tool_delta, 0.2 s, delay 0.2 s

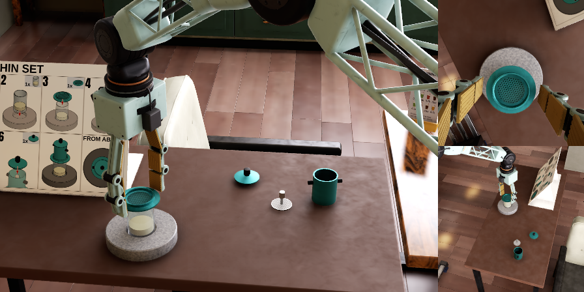R -173 820 1182, 0 100 0, 59 0 80, 100. Camera 938, -1 52 86, 100 1 0

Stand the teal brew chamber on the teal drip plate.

R498503478500500499480
